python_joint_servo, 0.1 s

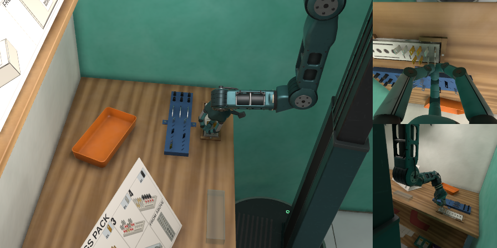R joints -6 -10 93 -40 -90 -54, 348 -59 46, 27 -7 -96, 36 93 3, 0, tips 0 -7 152, 7 4 152, -5 3 151. Torso joints 845. Base. Camera 266 1198 1292, 9 -71 -70, -98 -19 6
arm.servo_j([-0.098, -0.169, 1.617, -0.702, -1.566, -0.949])
arm.gripper.move(0.000)
arm.move_thumb(0.000, -0.007, 0.152)
arm.move_index(0.007, 0.004, 0.152)
arm.move_middle(-0.005, 0.003, 0.151)
torso.move(0.845)
base.move(0.000, 0.000, 0.000)

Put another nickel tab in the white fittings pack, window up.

arm.servo_j([-0.098, -0.166, 1.603, -0.702, -1.558, -0.943])
arm.move_thumb(0.000, -0.002, 0.150)
arm.move_index(0.001, -0.001, 0.148)
arm.move_middle(-0.002, 0.002, 0.150)
